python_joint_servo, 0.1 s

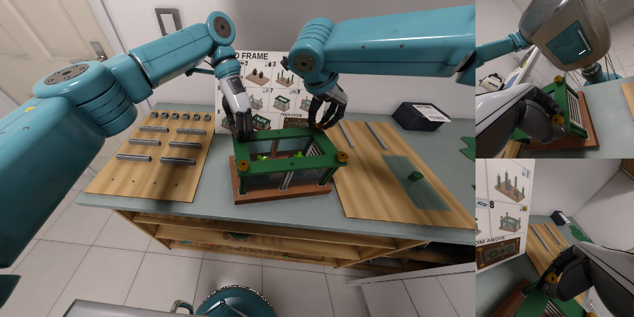R joints 126 19 -112 83 86 -103 130, 589 -187 976, 0 0 -100, 31 -95 0, 21, tips 15 29 124, 24 63 126, 6 67 126. L joints 106 9 -82 50 126 -103 -93, 535 45 974, -1 -1 -100, 78 63 -1, 21, tips 16 -29 124, 24 -63 125, 6 -67 125. Torso joints 207. Base. Head 6 49. Camera 190 8 1257, 66 7 -75, 10 -100 0
right.servo_j([2.202, 0.326, -1.961, 1.454, 1.496, -1.805, 2.260])
right.gripper.move(0.021)
right.move_thumb(0.015, 0.029, 0.124)
right.move_index(0.024, 0.063, 0.126)
right.move_middle(0.006, 0.067, 0.126)
left.servo_j([1.858, 0.153, -1.437, 0.864, 2.191, -1.800, -1.622])
left.gripper.move(0.021)
left.move_thumb(0.016, -0.029, 0.124)
left.move_index(0.024, -0.063, 0.125)
left.move_middle(0.006, -0.067, 0.125)
torso.move(0.207)
base.move(0.000, 0.000, 0.000)
head.move(0.100, 0.851)

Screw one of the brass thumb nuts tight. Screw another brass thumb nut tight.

right.servo_j([2.202, 0.327, -1.960, 1.455, 1.496, -1.804, 2.257])
right.gripper.move(0.029)
right.move_thumb(0.015, 0.024, 0.124)
right.move_index(0.024, 0.070, 0.126)
right.move_middle(0.006, 0.072, 0.126)
left.servo_j([1.860, 0.156, -1.438, 0.874, 2.187, -1.793, -1.614])
left.gripper.move(0.030)
left.move_thumb(0.016, -0.024, 0.124)
left.move_index(0.024, -0.069, 0.125)
left.move_middle(0.006, -0.071, 0.125)
head.move(0.102, 0.848)
